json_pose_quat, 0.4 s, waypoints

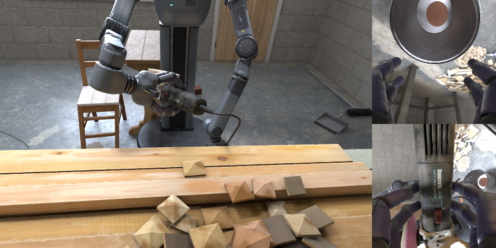R 692 -56 971, -39 81 -44, 38 -29 -88, 58, tips 22 -36 175, 22 41 175, -22 42 175, -22 -36 175. L 482 247 397, 29 37 -88, -78 63 0, 137, tips 22 79 176, 22 -78 176, -22 -78 176, -22 78 176. Camera 1504 -103 1420, -82 9 -57, 8 100 4
{"right": {"position": [0.692, -0.056, 0.971], "rotation": [0.524, -0.802, -0.279, 0.063], "gripper": 0.058, "thumb": [0.022, -0.036, 0.175], "index": [0.022, 0.041, 0.175], "middle": [-0.022, 0.042, 0.175], "ring": [-0.022, -0.036, 0.175]}, "left": {"position": [0.482, 0.247, 0.397], "rotation": [0.217, -0.417, 0.876, 0.105], "gripper": 0.137, "thumb": [0.022, 0.079, 0.176], "index": [0.022, -0.078, 0.176], "middle": [-0.022, -0.078, 0.176], "ring": [-0.022, 0.078, 0.176]}}

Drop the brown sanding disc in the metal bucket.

{"right": {"position": [0.726, -0.093, 0.977], "rotation": [0.422, -0.822, -0.379, 0.043], "gripper": 0.043, "thumb": [0.022, -0.014, 0.167], "index": [0.022, 0.001, 0.162], "middle": [-0.022, 0.001, 0.162], "ring": [-0.022, -0.001, 0.162]}, "left": {"position": [0.482, 0.247, 0.423], "rotation": [0.231, -0.416, 0.873, 0.111], "gripper": 0.139, "thumb": [0.022, 0.080, 0.176], "index": [0.022, -0.079, 0.176], "middle": [-0.022, -0.079, 0.176], "ring": [-0.022, 0.080, 0.176]}}
